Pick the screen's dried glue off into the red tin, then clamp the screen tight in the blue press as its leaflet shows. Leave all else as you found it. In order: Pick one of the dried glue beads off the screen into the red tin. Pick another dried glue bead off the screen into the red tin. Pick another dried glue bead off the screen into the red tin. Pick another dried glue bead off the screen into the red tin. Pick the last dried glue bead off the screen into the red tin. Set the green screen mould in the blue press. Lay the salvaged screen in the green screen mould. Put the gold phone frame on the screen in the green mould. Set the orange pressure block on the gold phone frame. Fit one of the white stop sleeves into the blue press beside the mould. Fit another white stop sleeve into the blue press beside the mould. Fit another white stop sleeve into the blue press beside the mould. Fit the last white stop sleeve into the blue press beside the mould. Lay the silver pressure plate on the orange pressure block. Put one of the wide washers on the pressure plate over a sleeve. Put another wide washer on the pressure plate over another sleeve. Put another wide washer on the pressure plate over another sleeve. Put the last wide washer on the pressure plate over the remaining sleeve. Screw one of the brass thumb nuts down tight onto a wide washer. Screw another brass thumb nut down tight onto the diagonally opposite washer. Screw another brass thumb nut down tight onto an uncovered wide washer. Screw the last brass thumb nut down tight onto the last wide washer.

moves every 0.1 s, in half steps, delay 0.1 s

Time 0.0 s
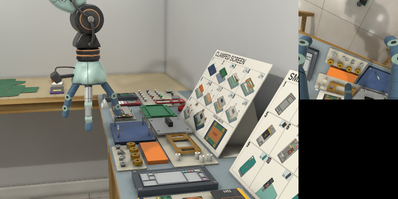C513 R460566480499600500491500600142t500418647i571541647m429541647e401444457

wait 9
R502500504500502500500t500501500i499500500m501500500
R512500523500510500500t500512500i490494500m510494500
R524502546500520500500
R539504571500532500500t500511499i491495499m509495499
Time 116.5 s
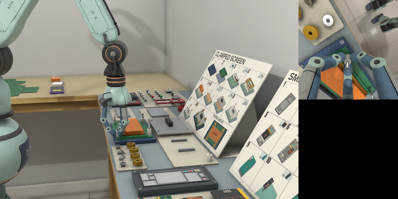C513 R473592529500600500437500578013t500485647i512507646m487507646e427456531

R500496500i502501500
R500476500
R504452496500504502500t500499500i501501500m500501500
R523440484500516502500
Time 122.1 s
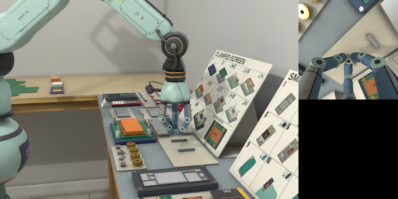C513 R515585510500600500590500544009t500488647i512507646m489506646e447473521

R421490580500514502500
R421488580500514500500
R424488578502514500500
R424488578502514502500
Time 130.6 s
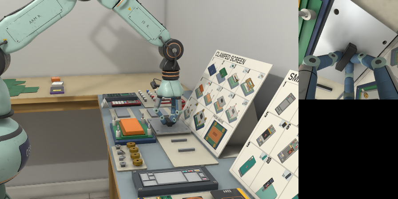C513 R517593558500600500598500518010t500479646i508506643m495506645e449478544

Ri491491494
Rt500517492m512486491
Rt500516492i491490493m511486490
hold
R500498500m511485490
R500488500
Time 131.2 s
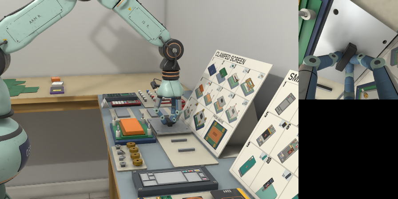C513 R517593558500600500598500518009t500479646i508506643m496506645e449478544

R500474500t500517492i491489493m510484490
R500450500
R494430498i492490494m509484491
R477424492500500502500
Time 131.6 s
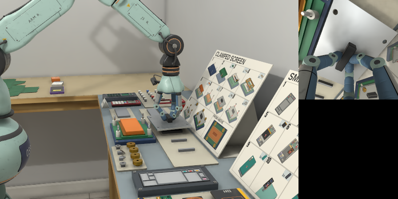C513 R517588558500600500598500518009t500479647i508505643m496505645e447475544

R453436484
R432468477500502504500t500518491m508484491
R416498471502502504500
R412514469502502504500
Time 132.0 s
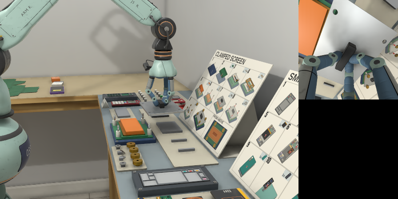C513 R508576555499600500598501517009t500478647i508505644m496505645e438465541

R412514469t500519491i494490494m507484491
R422512474500502504500
R437508479
R463508487500500504500m506484492
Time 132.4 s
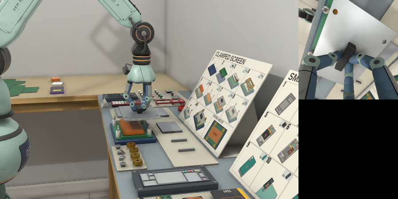C513 R490579549497600501599503516009t500478647i508505644m496504645e429457538

R484508495
Rt500519490i495490495
hold
hold
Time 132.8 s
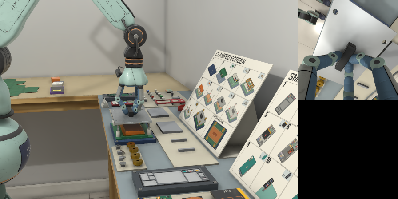C513 R485581547496600501599504516009t500478647i508504644m495504645e427456537

R502504496
R504508494
R504506496502500500500t500520490i496489495m505485492
R502504498
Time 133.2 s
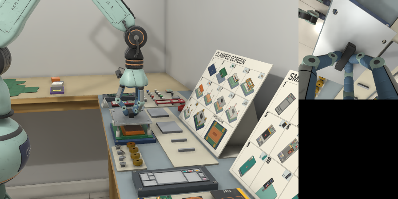C513 R485582546495600501599504516009t500478646i508504644m495504645e428457537

R500506500
R500508500
R500506500
hold
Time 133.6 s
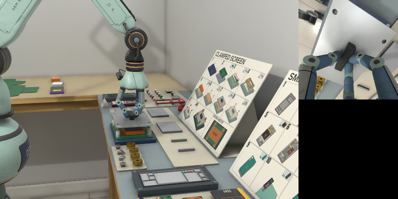C513 R485584546495600502599504516009t500478646i508504644m495504645e429457537

hold
hold
hold
R500512500i497489495m505485493
R500526500t500516493i497492497m506493496
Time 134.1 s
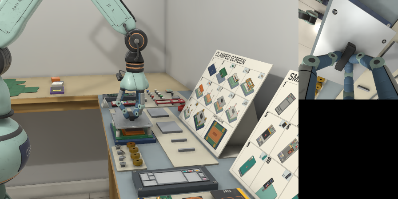C513 R485584546495600502599504516009t500478646i508504644m495504645e429458537

R500520500t500506498i499497499m501496499
Rt500499500i501500500m499500500
Rt500497500i503501500m497501500
R500500500t500495500i504502500m495502500
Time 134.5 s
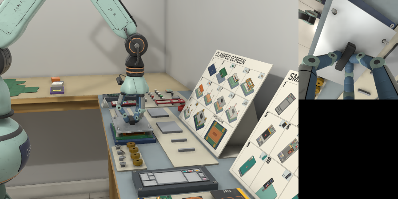C513 R485588546495600502599504516011t500477647i509505644m495505645e432459538

Rt500495499i510506501m485507500
Ri510506502m484507501
Rt500502500m489505501
Rt500505500
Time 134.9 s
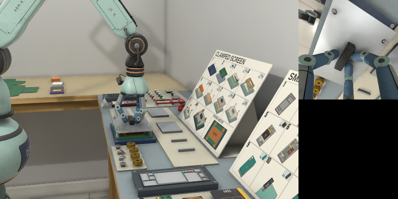C513 R485588546495600502599504516029t500471646i517509645m484510645e432459538

Ri501501501
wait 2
Rt500501500
R500496500
R498476494
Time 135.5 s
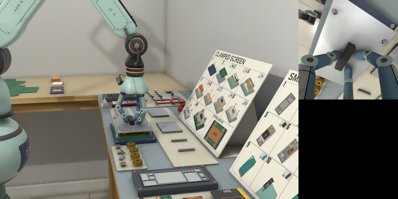C513 R485588546495600502599504516032t500475647i520512646m479512646e432459538

R495458484i496498500m503498500
R486466449498500498500t500499500
R477486414498500498500t500499500
R474502398500500498500t500505499i496498498m503498499
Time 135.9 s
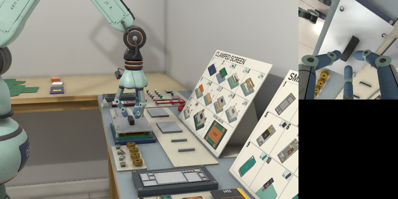C513 R484581541496600502599504516029t500476647i518510646m481511646e427456535

R474510396500500498500t500505500i499500500m501499500
R472512393498500498500t500503500m499500500
R474514402496500498500t500504498i493496497m507496497
R480520426498500498500t500501500i501500500m499501500
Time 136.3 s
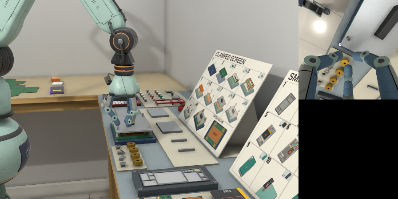C513 R478583519498600502599502516023t500480646i516510646m483510646e424454527

R489526459t500504499i496497498m505497499
R497518484t500507497i493495496m508496496
R498506496498500500500t500509496i490494495m510494495
Rt500497502i505503503m496503503
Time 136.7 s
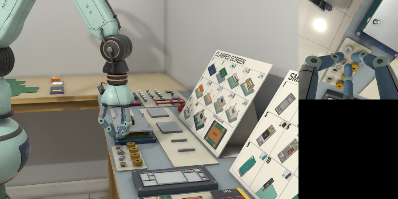C513 R475587508499600502599501516013t500484645i511506644m488507644e426455522

Rm492505505
R500506502
R498528506t500497501
R495548508498500500500
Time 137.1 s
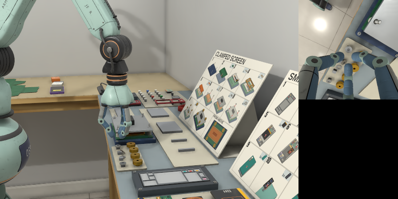C513 R475587508499600501599501516019t500482647i515509646m485509646e426455522

R496546506m499500500
R498532502
R500516500
hold
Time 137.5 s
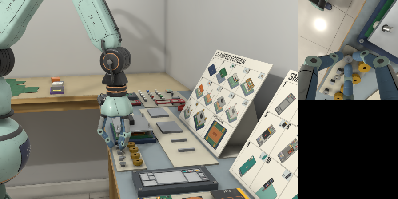C513 R474596509499600500599501516022t500481647i516509647m483510647e431459522

hold
Rt500505500i496498500m504498500
hold
Rt500505500i495498500m505498500
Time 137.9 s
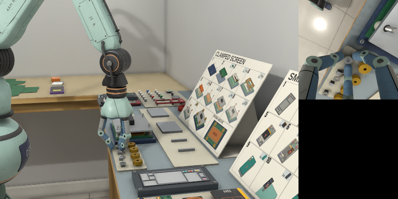C513 R474597509499600500599501516019t500483647i516508647m485509647e432459522

Rt500505500i495497500m505498500
Rt500501499i498499499m501499499
Rt500504498i494497497m505497497
Rt500505497i491496495m508495495
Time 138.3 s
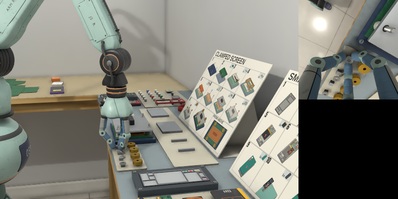C513 R474596509499600500599500516014t500486647i514508647m487508647e432459522

Rm507496496
Ri492496496
hold
Rm507498497
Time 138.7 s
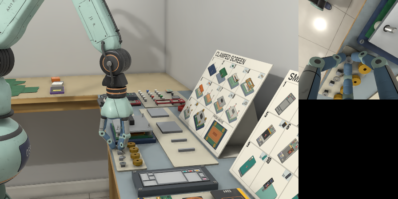C513 R474597509499600500599501516013t500486646i513507647m487506646e432459522

R500498500
R500486500
R504472506
R526464526
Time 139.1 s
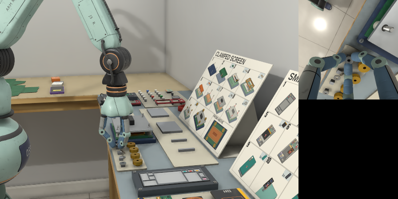C513 R475595509499600500599501516013t500486646i513507647m488507646e431459522

R546462548
R559462563
R565464567
R567464569
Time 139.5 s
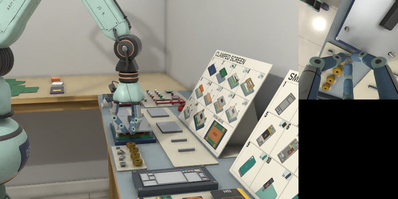C513 R485587520499600500599501516013t500486646i513507647m488507646e429457527

R563468565
R552490552
R535514535
R517522517
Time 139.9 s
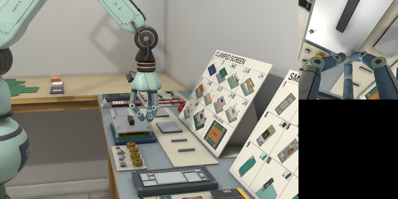C513 R497582532499600500599501516013t500486646i513507647m488507646e433460532

R506518506
hold
hold
hold
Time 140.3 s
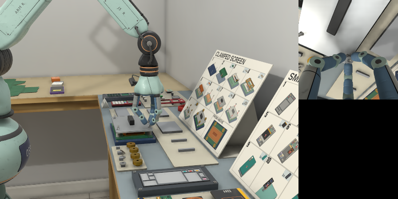C513 R498586534499600500599501516013t500486646i513507647m488507646e436462533

hold
R500502498
R500504498502498498500
R498504498
R500504500500500500500
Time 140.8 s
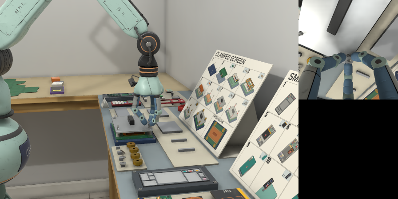C513 R498586534500600501599500517013t500486646i513507647m488507646e436462533

R500508500
R500510500
R500508500
hold
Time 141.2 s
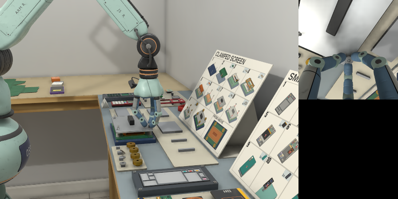C513 R498588534500600501599500517013t500486646i513507647m488507646e437463533

hold
hold
Rt500502499i496498498m503499499
Rt500501500i499500500m501500500
Rt500498500i502501500m498501500
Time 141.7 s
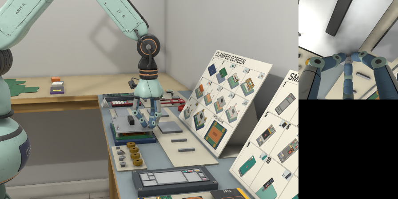C513 R498588534500600501599500517013t500486646i514507647m487507646e437463533

Rt500497500i502501500
hold
hold
R498488496t500499500
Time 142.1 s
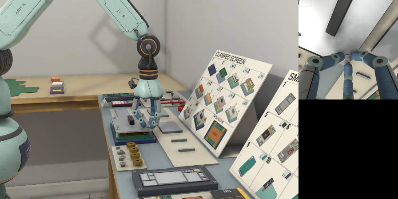C513 R498588534500600501599500517018t500483647i515508647m486508646e437463533

R495468488m499501500
R489466463500498500500t500498500i501501500m498501500
R480482428500494500500
R473494404500494500500m498501500
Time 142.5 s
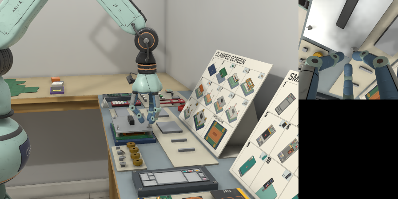C513 R497583528500600501598500518020t500482647i516509647m485509646e434460531

R472498397500494500500t500499500
R472498397498494500500
R472498399498494500500
R470500397498494500500
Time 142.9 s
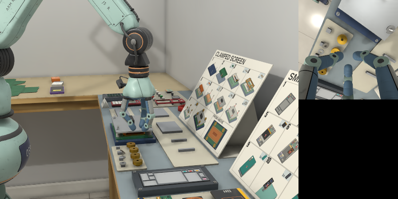C513 R491582506500600501597499523022t500481647i517509647m483510646e431458523

R472500397500492500500
R472502399500492502500
R472504403498494502500
R478514422498496500500
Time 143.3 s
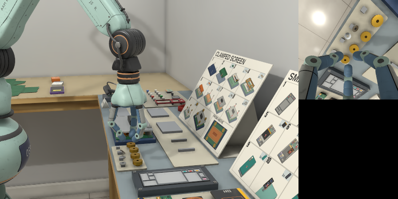C513 R484582484500600502596500528022t500481647i517509647m483510646e429458513

R489530457
R497530484
R500516496
R500504500
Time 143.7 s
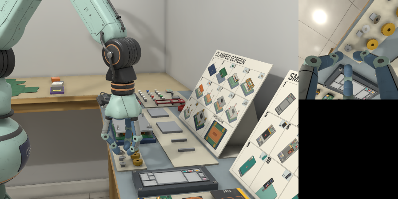C513 R482587476500600501596500529022t500481647i517509647m483510646e431461507

hold
hold
R496512506500512500500
R489526509500524502500
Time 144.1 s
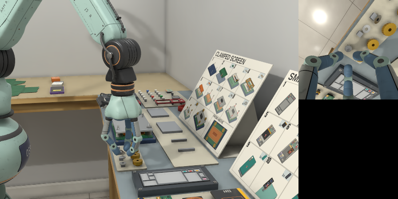C513 R482588476500600501596499528022t500481647i517509647m483510646e431462507

R491536507498520502500
R496540504
R500532502500502500500
R500520500
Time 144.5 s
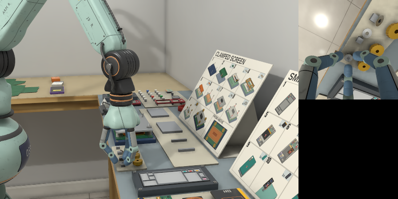C513 R480595477499600500599501517022t500481647i517509647m483510646e434464507

hold
hold
hold
Rt500505500i496498500m504498500
hold
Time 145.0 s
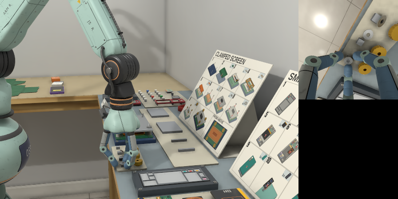C513 R480597477499600500599501517022t500481647i517509647m483510646e435465506

Rt500505500i495497500m504498500
Rt500505500i495497500m504498500
Rt500501500i495497500m500499500
Rt500503498i495497497m504498498
